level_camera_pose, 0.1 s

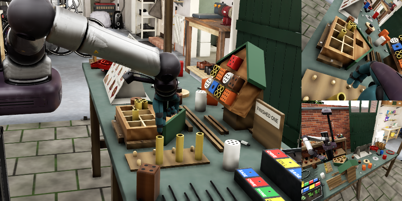R 36 427 1074, 0 100 0, 8 0 100, 40, tips 15 19 124, 24 74 125, 6 74 125, -10 40 66, -21 39 60. Base. Camera 561, 1 31 95, 100 -2 0
R509607519500600500508500600040t500500500i500500500m500500500r500500500l500500500 B500500500

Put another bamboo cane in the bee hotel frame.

R509614518500600500508500600033t500503500i500495500m500496500
